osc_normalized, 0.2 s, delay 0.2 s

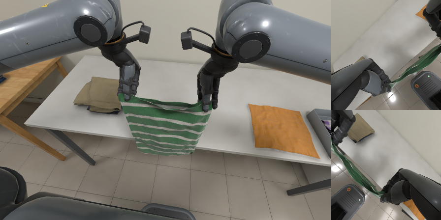R 398 -57 1159, -51 -6 -86, 85 11 -51, 0, tips 16 37 125, 24 52 126, 6 53 126, -13 47 121. L 401 160 1162, -51 4 -86, -86 5 51, 0, tips 16 -38 125, 24 -53 126, 6 -53 126, -13 -47 121. Base. Head 9 52. Camera 125 11 1463, 61 9 -78, 15 -99 0

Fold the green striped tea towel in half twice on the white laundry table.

[-0.001, 0.000, -0.002, 0.000, 0.000, 0.000, 0.99, 0.000, 0.000, 0.000, 0.000, 0.000, 0.000, 0.000, 0.000, 0.000, 0.000, 0.000, 0.000, 0.000, 0.000, 0.000, 0.000, 0.000, 0.000, 1.00, 0.000, 0.000, 0.000, 0.000, 0.000, 0.000, 0.000, 0.000, 0.000, 0.000, 0.000, 0.000, 0.000, 0.000, 0.000, 0.000, 0.000]
